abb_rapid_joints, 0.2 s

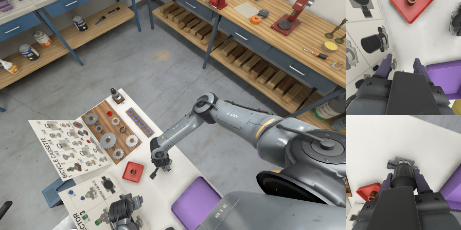R joints 50 15 -109 80 -52 -33 -145, 304 -58 879, 0 0 -100, -90 -43 0, 56. L joints -27 8 -14 114 -8 -86 2, 254 178 957, 0 0 -100, -38 -92 0, 60. Torso joints 697. Base. Camera 204 -40 1807, 30 -27 -92, -68 -74 0
T_ROB_R: MoveAbsJ [49.9,15.1,-109.5,80.2,-52.4,-33.0,-145.1], vmax, fine, tool0;
T_ROB_R: g_MoveTo 55.9;
T_ROB_L: MoveAbsJ [-27.1,8.0,-13.8,113.5,-8.3,-85.6,1.7], vmax, fine, tool0;
T_ROB_L: g_MoveTo 60.4;
Set_torso [696.9];
Set_base [0.0,0.0,0.0];

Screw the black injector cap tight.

T_ROB_R: MoveAbsJ [47.4,16.0,-105.6,79.9,-53.7,-35.2,-136.7], vmax, fine, tool0;
T_ROB_R: g_MoveTo 43.5;
Set_base [-0.1,0.0,0.0];
